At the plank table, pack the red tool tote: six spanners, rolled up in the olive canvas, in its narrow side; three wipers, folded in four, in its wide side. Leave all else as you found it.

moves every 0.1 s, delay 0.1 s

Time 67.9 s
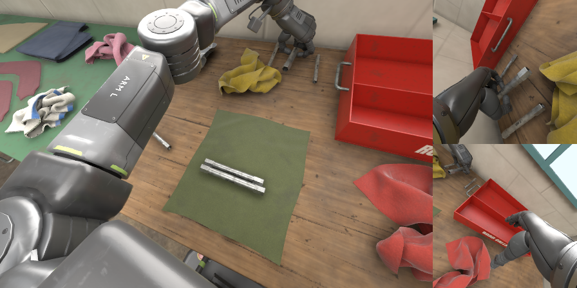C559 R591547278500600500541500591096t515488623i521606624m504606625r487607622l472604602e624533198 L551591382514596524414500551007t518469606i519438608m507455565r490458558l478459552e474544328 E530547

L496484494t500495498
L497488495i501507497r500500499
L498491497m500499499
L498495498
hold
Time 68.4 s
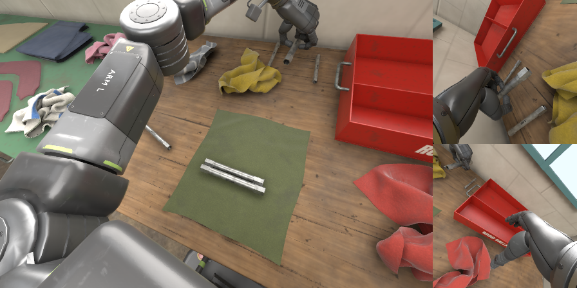C559 R591547278500600500541500591096t515488623i521606624m504606625r487607622l472604602e625533198 L550585380514596524414500551007t518469606i518439607m507455563r490457556l478458551e470540329 E530547

hold
hold
L497498496500498500500
L495497491500496501500
L491494484501492501500
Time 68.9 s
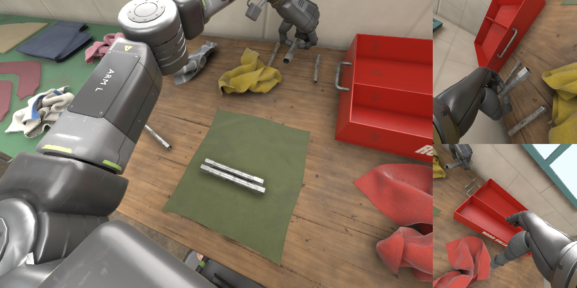C559 R591547278500600500541500591096t515488623i521606624m504606625r487607622l472604602e624533198 L550584379514596524414500550007t518469607i518439607m507455563r490457556l478458551e468540330 E530547

L488493478501489502500
L485492472500487502500e463479501
L484491469500485502500e466473497
L483491467500484502500e469471494
L483492466500484503500
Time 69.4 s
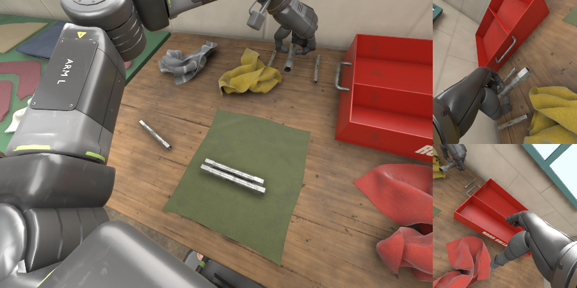C559 R591547278500600500541500591096t515488623i521606624m504606625r487607622l472604602e625533198 L544582368505596527405496532007t518469607i518439607m507455563r490457556l478458551e450530331 E530547

L484492467500484503500
L484491467500483503500
L483491467500483503500e489469486
L483491468500483503500e491468484
L484492469499483503500e495472485
